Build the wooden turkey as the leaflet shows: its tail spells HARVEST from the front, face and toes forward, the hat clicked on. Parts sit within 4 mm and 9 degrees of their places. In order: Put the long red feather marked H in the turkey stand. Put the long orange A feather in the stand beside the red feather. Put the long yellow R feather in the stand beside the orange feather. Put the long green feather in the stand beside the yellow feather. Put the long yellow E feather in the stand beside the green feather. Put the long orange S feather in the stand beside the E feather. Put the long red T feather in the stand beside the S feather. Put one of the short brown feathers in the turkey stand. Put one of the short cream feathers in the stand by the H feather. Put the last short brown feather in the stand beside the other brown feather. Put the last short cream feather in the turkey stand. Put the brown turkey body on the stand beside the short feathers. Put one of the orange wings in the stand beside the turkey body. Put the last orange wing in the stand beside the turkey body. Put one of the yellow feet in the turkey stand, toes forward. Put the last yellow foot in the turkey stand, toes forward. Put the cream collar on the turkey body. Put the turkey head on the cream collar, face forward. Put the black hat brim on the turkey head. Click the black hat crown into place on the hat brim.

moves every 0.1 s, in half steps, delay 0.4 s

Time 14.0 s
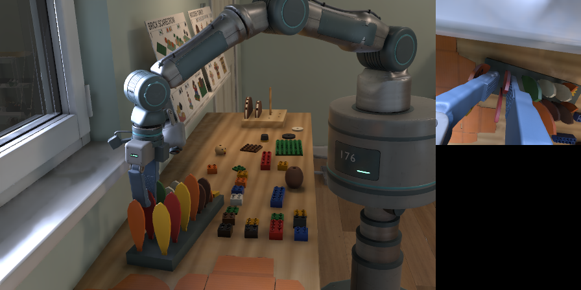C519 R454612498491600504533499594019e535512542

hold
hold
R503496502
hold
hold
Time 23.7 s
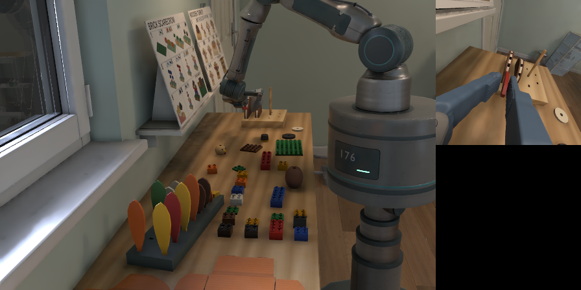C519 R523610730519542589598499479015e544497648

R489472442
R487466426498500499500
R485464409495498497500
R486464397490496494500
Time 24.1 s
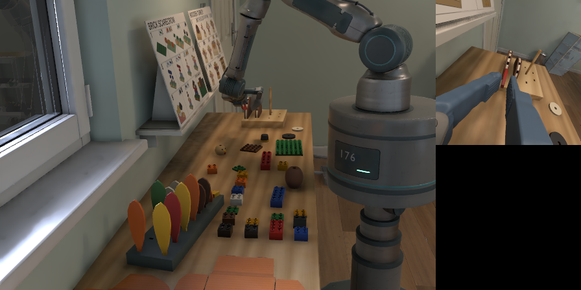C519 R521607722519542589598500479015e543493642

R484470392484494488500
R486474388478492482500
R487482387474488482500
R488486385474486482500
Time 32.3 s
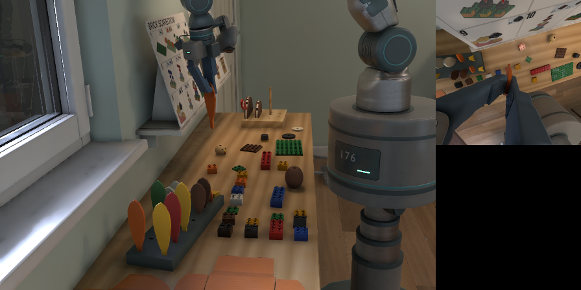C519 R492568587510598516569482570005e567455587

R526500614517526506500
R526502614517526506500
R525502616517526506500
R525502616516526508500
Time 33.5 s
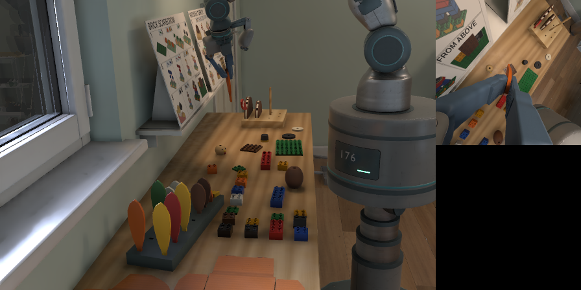C519 R507570659512591540597480515005e571453609

R525508616518524513500
R526512614518522513500
R524514613516520512500
R524518611513516510500
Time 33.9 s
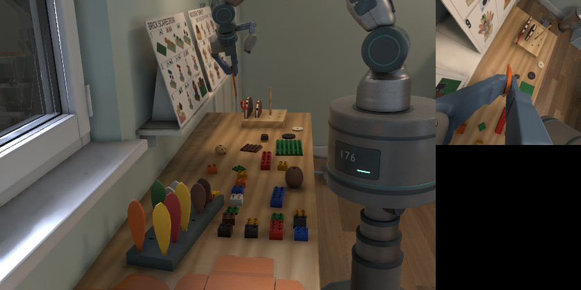C519 R512572683513587548599488496005e570456618

R523524608509510508500
R523536596
R521544581
R518552567
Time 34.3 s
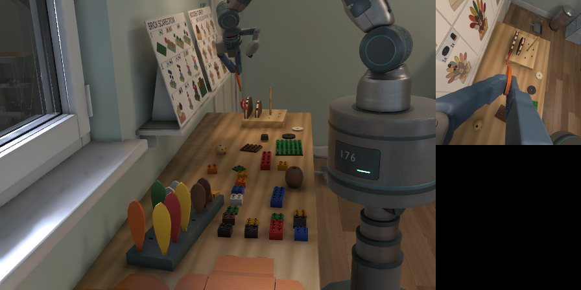C519 R517575706513583554598497481005e568461629

R516556559
R512550550502500501500
R510540537
R505526522
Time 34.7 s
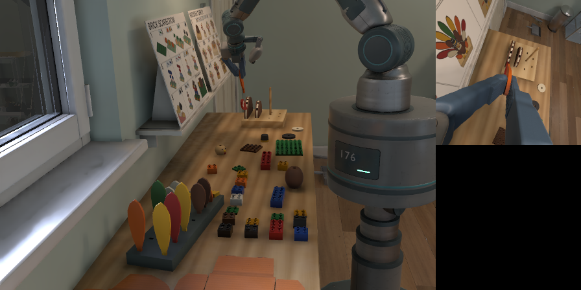C519 R521584724513582555598499479005e566468640

R506516513
R503506507
hold
hold
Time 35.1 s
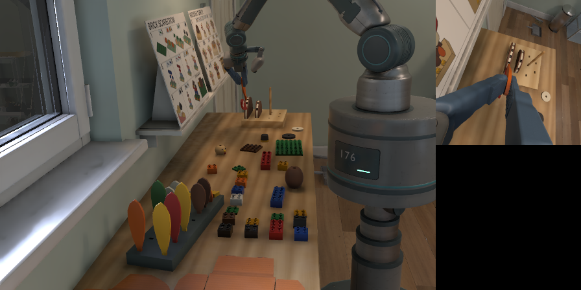C519 R523593732513582556598499479005e564474647

R501498498
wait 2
R501498498
hold
R501498498
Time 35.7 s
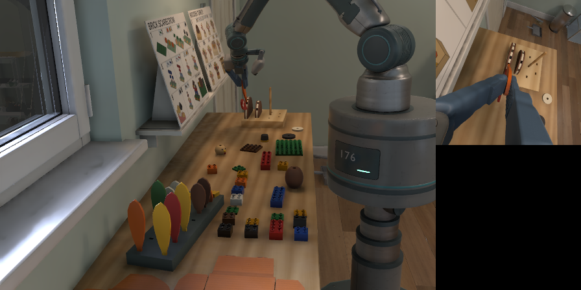C519 R523594733513582556598499479005e564475648

R501498498
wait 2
R503500502
R506506506
R506508509
R504510509
R503512511
R504514512
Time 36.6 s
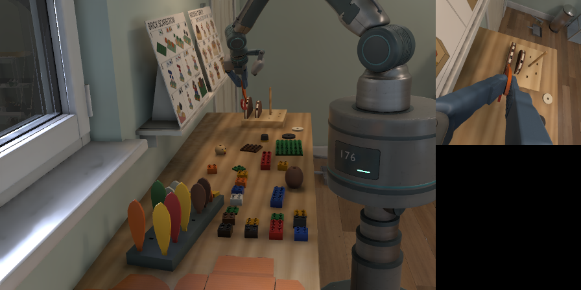C519 R523595734513582556598499479005e563476649

R506516513
R508516514
R506514513
R504508509
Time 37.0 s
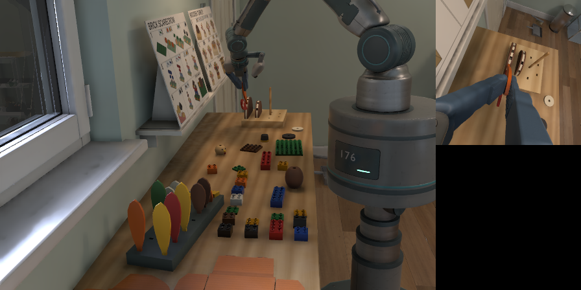C519 R523598736513582556598499479005e562478651

hold
R503498499
hold
hold
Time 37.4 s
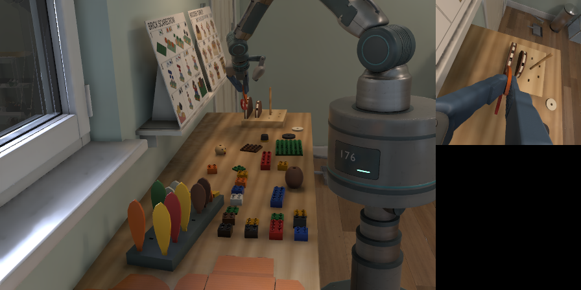C519 R524601739513582556598499479005e562481653

R501498498500500500510
R501498498500500500509
hold
hold
R503498499
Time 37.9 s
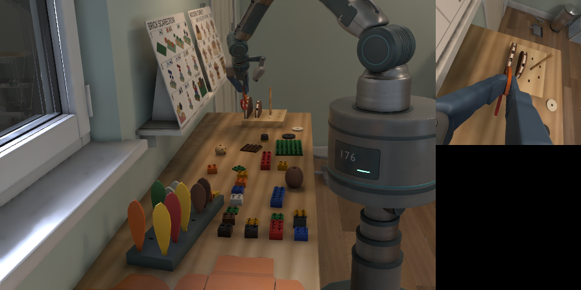C519 R524601739513582556598499479005e562481653

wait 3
R504492493
R506486490
R503474483
R499466478
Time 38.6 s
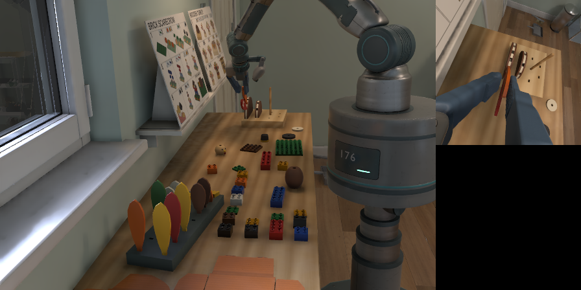C519 R524601739513582556598499479015e562481653

R495462474
R496462469
R493464454
R489468434
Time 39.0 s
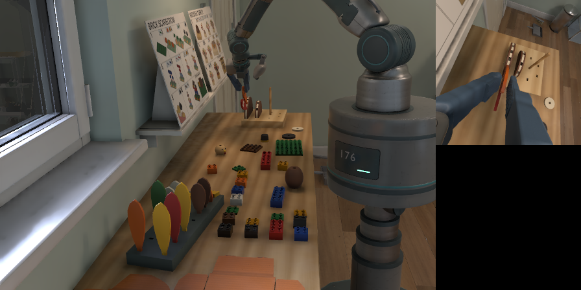C519 R524597736513582556598499479015e563477650

R482472414
R478478398
R478484390
R477490388
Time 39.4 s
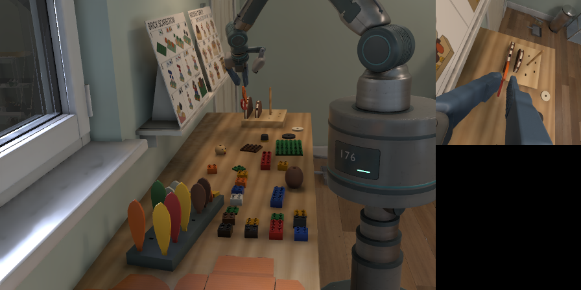C519 R523590726512582556598499479015e565471643

R479494389
R479494389
R479494389
R477496388498502503500
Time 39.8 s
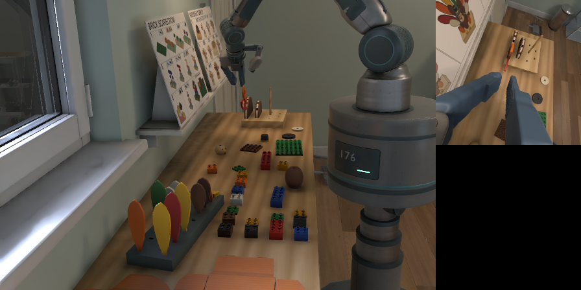C519 R518586704512581557598500479015e564464631

R477500388496506507500
R477500388496510510504
R477500388493516515500
R476500387493522519500
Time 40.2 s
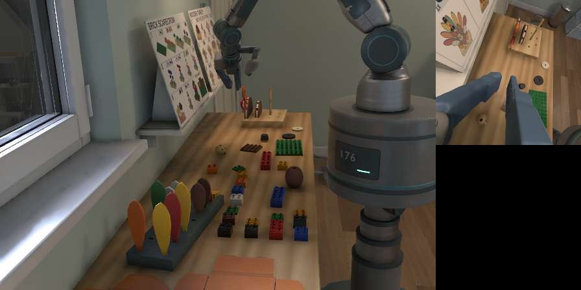C519 R512586681512582557598500479015e562461619

R477502388492524521500
R476502387492524521500
R476502387491524523500
R477502385491526523500
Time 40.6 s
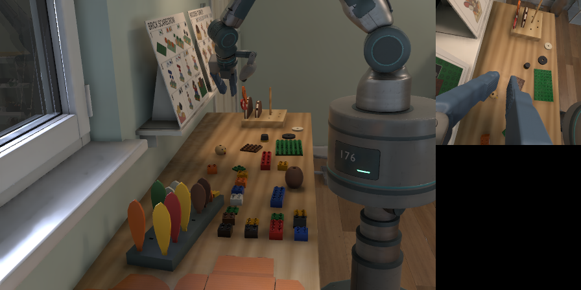C519 R507586658509584553595509469019e561459608

R478502386490526520500
R476504387490526520500
R476504387490526520500
R476504387490526520500
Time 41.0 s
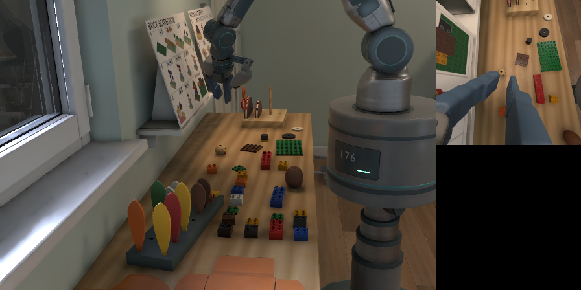C519 R502587634505588548585522452019e561458598

R477504385488526519500
R474504386488526519500
R474504386488526519500
R476504387488526519500
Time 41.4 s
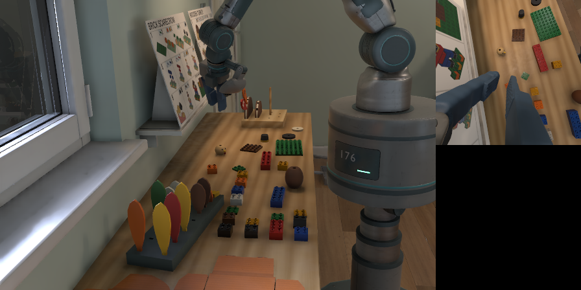C519 R497588611501590543571529436019e560459589

R477504385487526518500
R475504384487526518500
R474506386487526518500
R474504386487526518500
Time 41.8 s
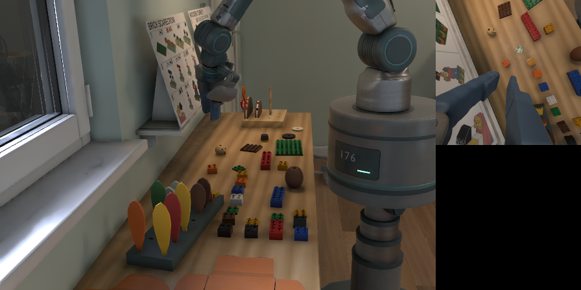C519 R492589587496593537554533423019e559461579

R476504387486526515500
R476504387486526515500
R474506386486528515500
R475506384486528515500
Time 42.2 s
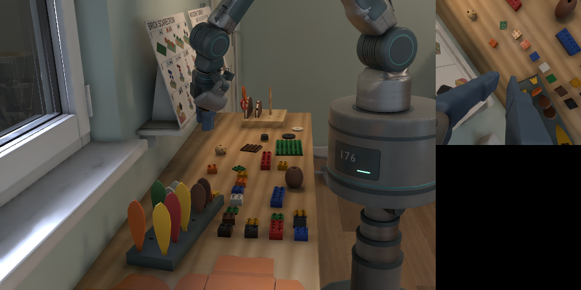C519 R486590563491595530534532412019e557464570

R475506384484526514500
R474506386484526514500
R473506387484526514500
R476506387484528514500
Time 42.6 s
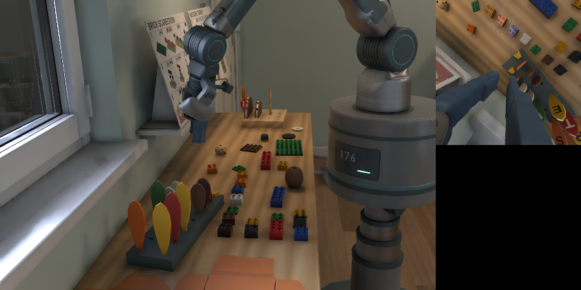C519 R481591540487596525513526404019e555470560

R476506387484528514500
R473508387483526513500
R472510389484524511500
R474510393485524509500
